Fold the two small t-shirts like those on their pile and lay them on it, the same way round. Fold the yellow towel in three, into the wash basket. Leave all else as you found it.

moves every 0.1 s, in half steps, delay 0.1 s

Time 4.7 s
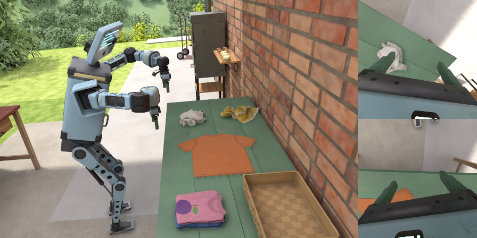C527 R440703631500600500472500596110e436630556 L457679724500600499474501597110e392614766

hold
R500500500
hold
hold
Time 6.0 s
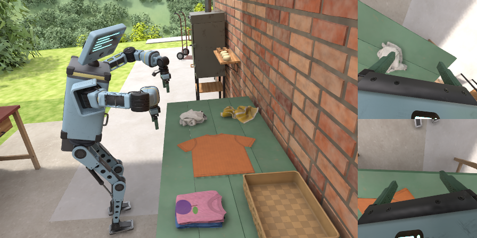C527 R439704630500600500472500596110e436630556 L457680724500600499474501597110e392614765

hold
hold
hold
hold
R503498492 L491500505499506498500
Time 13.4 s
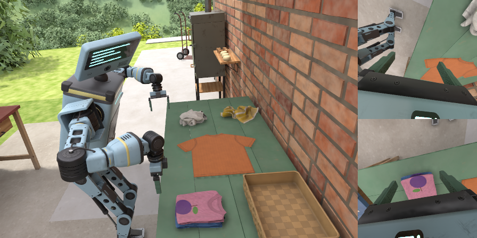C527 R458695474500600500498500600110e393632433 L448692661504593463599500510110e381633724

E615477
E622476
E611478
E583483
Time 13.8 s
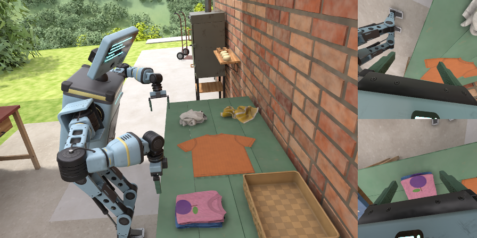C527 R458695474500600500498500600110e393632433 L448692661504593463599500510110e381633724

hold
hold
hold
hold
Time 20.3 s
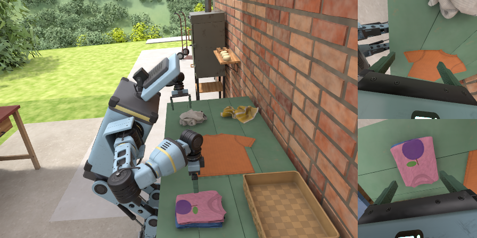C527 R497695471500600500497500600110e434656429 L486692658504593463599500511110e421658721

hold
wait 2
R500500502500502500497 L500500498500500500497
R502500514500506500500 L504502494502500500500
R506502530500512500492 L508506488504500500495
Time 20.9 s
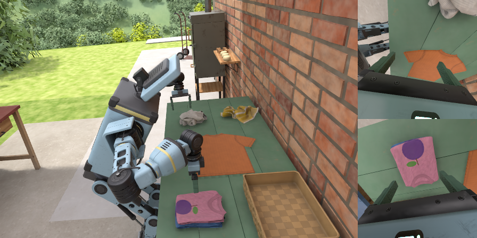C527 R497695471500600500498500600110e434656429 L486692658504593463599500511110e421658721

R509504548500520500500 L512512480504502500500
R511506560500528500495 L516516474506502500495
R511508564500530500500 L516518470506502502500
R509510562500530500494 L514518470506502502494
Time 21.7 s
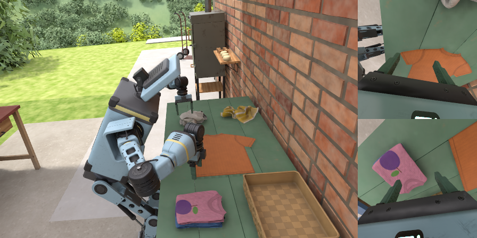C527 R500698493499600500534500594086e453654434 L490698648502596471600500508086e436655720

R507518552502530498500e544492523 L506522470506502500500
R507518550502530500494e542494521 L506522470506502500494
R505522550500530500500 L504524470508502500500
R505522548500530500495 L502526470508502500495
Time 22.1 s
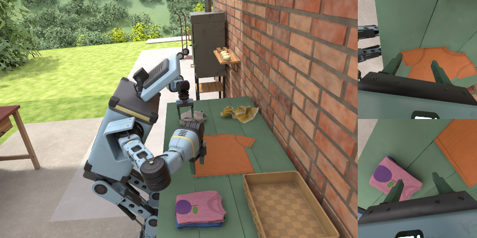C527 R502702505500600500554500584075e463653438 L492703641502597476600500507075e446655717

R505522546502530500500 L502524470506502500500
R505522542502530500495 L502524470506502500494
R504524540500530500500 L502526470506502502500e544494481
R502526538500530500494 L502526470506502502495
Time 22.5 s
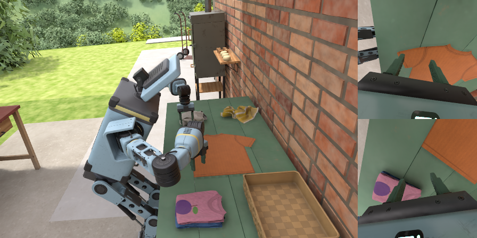C527 R503707515500600500572500569065e472654444 L492709635501598481600500506064e456655714

R502524538500530498500 L502526470508502500500
R500526536500530498494 L498528470508502500495
R500528532500528500500 L496528470506502500500
R500530532502530500493 L494530470506500500494
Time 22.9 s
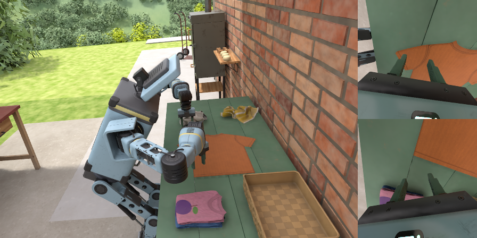C527 R503712523500600499586500551053e480656450 L493715628500599486600501504054e466654708

R500532530502530500500e522510520 L490532470508500500500
R500536528500530500494 L484534470508502500495
R500538526500528500500 L480534470508502498500
R500542526500528498493 L476534470508502498495
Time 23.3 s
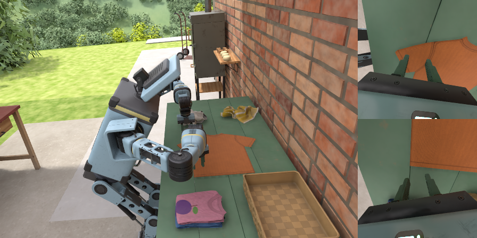C527 R503719529500600500595500531040e485659455 L490722622500600492600501504043e475657701

R500544524500530500500 L474536468508502500500e542514459
R500544522502530500497 L474536470508502500497e541516456
R500536516502524500500 L478530476506502500500e532514460
R498528510500516500500 L484522482504502500500
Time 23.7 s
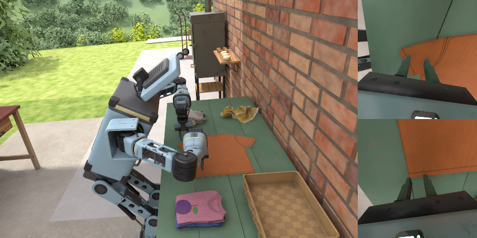C527 R503728535500600500600500509030e489664460 L485729615500600498600500502035e485660692

L492512490
R500504502 L498504498
R500500500
R500500500500500500500
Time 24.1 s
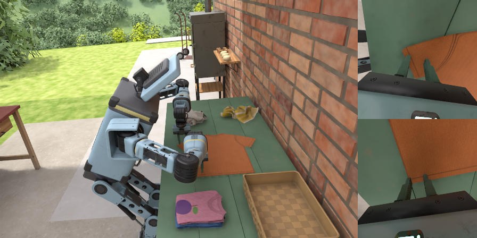C527 R502732536500600500600500502030e490666461 L483732612500600500600500501035e488662688

hold
R498504496 L498504498
R496508494 L496508496
R496512492 L494510494
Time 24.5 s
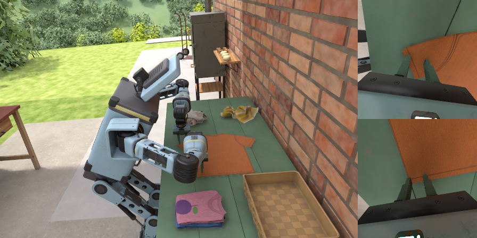C527 R502733536500600500600500502030e489666461 L483733612500600500600500501035e488663688

R498512492500502498500 L496512494
R498512492 L496512494
R496510494 L496510496
R496506496 L498506498
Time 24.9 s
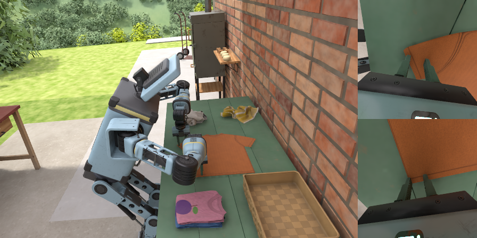C527 R502735534501600500600499501030e488668459 L482735611500600500600500501035e489664687

hold
R500500500
L500500500
hold
R500502500 L500502500
R500506500 L500504500
R500506500 L500506500
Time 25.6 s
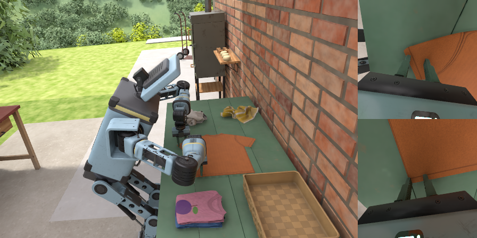C527 R501736534501600500600499501030e488668459 L481736611500600500600500501035e489665686

R500506500 L500506500
R500506500 L500506500
R500506500 L500506500
hold
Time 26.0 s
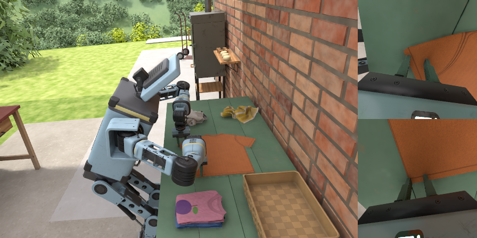C527 R501736534501600500600499501030e488669459 L481737611500600500600500501035e489666686

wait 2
L500504500
hold
R500504500500500502494 L500504500502500500493
R502506500 L502506500
R504506500500500500497 L504504500500500500490
L506504500
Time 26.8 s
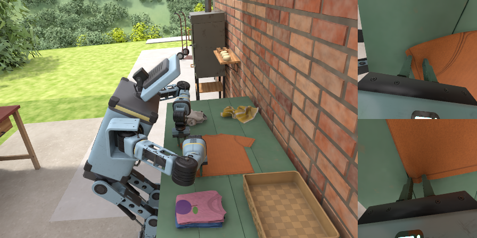C527 R502736534501600500600499501022e488669459 L481737611500600500600500501024e489666686

R504506500500500500495 L506506500500500500497
L506504500
R504504500500500502497 L506504502500500500494
R506506500 L508506502
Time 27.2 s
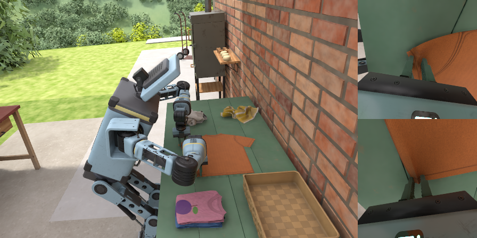C527 R502736534501600500600499501014e488669459 L482737611499600500600501501016e489666686

R506506500500500500496 L506504500500500498496
L506504500
R504506500500500500497 L506506500500500500497
L508506502
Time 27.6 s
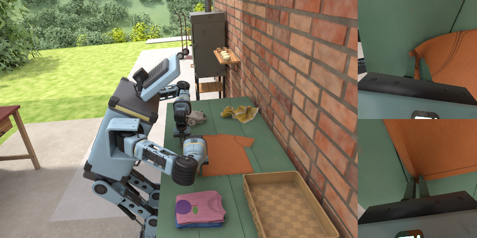C527 R503736534501600500600499501005e488669459 L483737611500600500600500501008e489666686

R504506500500500502497 L508504502500498500497
R506506498
R506506498 L506506500
R506506498 L506506500
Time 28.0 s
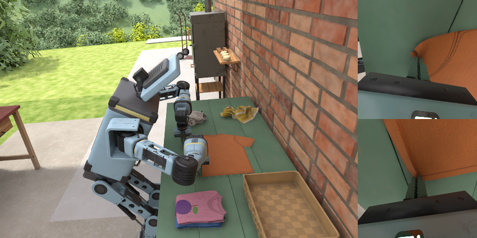C527 R504736534500600500600500501004e488668460 L484737611500600500600500502004e489666686

R506506500 L506506500
L506504500
hold
L502506502
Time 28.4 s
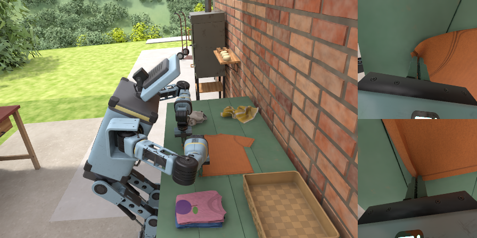C527 R504736534500600500600500501004e488668460 L485737611500600500600500502004e489665686

hold
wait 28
R504502498500500502500 L506494500502500502500
R504496498500500504500 L510482500502502504500
R508490500502502508500 L516468500500502506500
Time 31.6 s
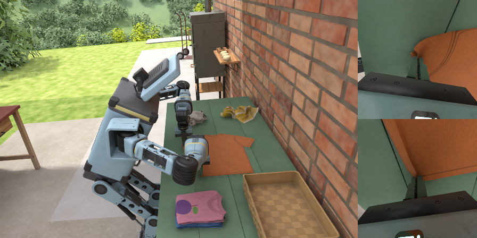C527 R505736534499600500600501501003e488668460 L485736611499600500600501501004e489665686

R508486500502500510500 L522458500500500506500
R510484500500500510500 L526454500500500508500
R510484500500500510500 L530456500500500508500
R512484500500500510500 L532460500500500508500
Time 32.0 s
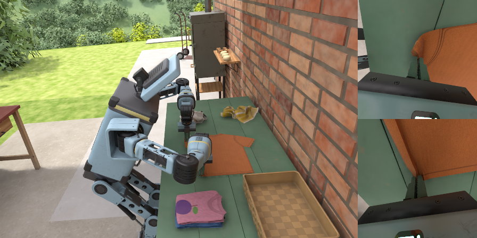C527 R507733534493600500600507501003e489667460 L490727611494600500600506501004e489660687

R512486500500500510500 L536464500500500508500
R514486500500500510500 L540466500500500508500
R516488500500500510500 L542470501500500508500
R516490500500500510500 L544474499500500506500e508482486
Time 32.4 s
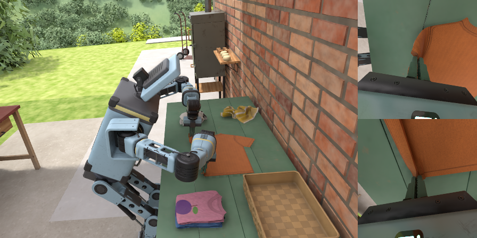C527 R510730534485599500599515501003e490666462 L499719611488599500599512501004e489656686

R516490500500500510500 L548478501500500506500
R516492500500500510500 L550482501500500508500
R518494500500500510500 L550490501500500508500
R518498498500500510500 L552496501500500508500
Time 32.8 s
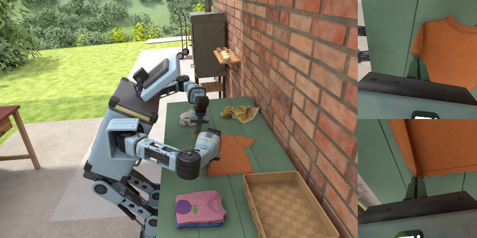C527 R513728534478598500597522501003e492665464 L509715611482598500598518501004e491654684

R518500498500500510500 L552500501500500508500
R518502500500500510500 L552506501502500508500
R518502500500500510500 L550510501502500506500
R518502500500500510500 L550516501500500506500e514504472
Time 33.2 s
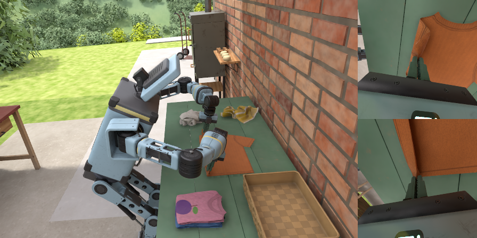C527 R517728534471596500596529501003e494666467 L521715611476597501597524501004e494655678

R516504500500500510500 L548520501500500508500
R516508500500500510500 L544524503500498508500
R514512500500500510500 L542532501500500508500
R514512498500500510500 L540536500500500506500
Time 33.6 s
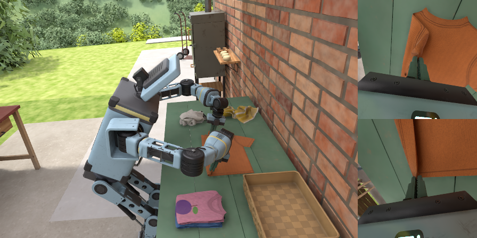C527 R521729534463593500593537501003e496667471 L531720611470596500596530501004e498658672

R512512498500500510500 L534538500500500506500
R510514500500500510500 L530540502500500508500
R508514500498500510500 L526544502500500508500
R506512500498500508500 L520538500500500506500
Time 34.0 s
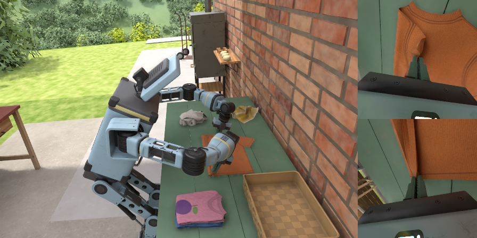C527 R523732534456590500590544501003e498669475 L538729612465594500594535501004e500663664

R504510500500500506500 L512528500
R502506500 L506514500
L502504500
L500500500500500500500
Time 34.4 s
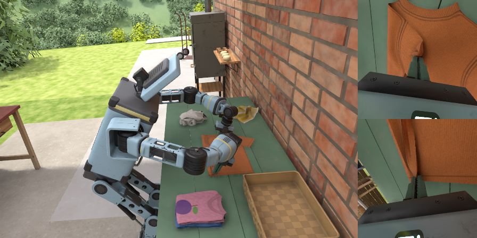C527 R524734534453588500588547501003e499671478 L540734612463593500593537501004e502667659

hold
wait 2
R500500500500500500517 L500500500500500500516
hold
hold
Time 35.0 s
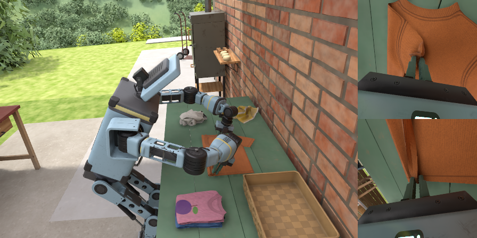C527 R524734534453588500588547501010e499671478 L540734612463593500593537501009e502667659

hold
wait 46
R500500500500500500510 L500500500500500500510
R502498500 L502498500
R504496500 L506496500
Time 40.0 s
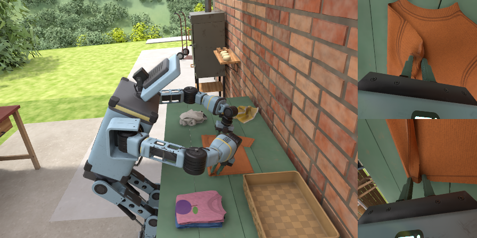C527 R524733534453588500588547501030e499671478 L540734612463593500593537501029e502667659

R508494500 L508494500
R512490500 L510492500500500500504
R520482500 L518486500
R530478500 L526478500
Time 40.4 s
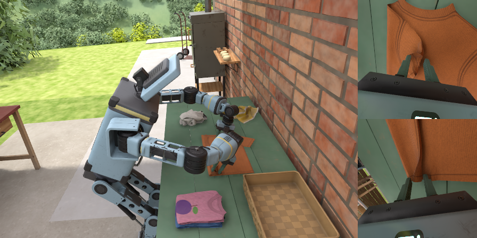C527 R526732534453588500588547501030e499670479 L542732612463593500593537501034e502667658

R534474500500500496500 L528474500500500496500
R534474500500500488500 L524474500500500492500e504476492
R532472498500500480500 L520472502500500486500
R528470496500500476500 L520470506500500480500
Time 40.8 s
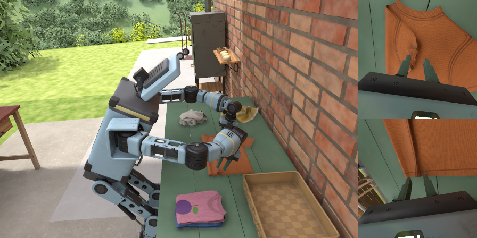C527 R533727534457590500590543501030e501667481 L547728612465594500594535501034e503664654

R528468494500500474500 L518470510500500480500
R528468492500500474500 L516468510500498480500
R526468488500500474500 L514466512500500480500
R524466486500500474500e490470476 L514464516500500480500
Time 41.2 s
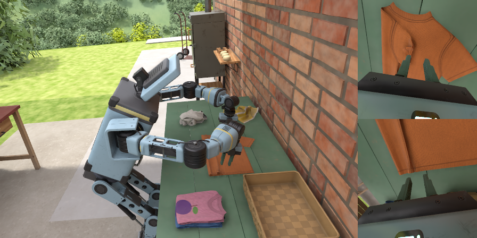C527 R540719533477597500597523501030e500662477 L552720614481598500598519502034e502658660

R522464486500500474500 L512464518500500480500
R520464486498500476500 L508464518500500480500
R516470486498500480500 L506468516498500484500
R512478490500498486500 L502476512498500490500
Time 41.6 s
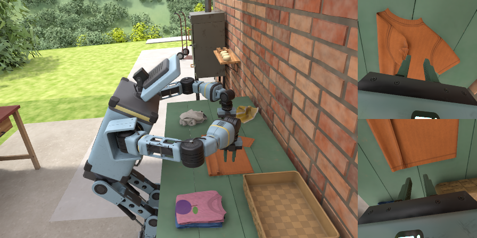C527 R544713530493600500600507501030e497656472 L554713617494600501600506501034e499653668

R506488494 L502488506500500494500
R502496498500500498500
hold
hold
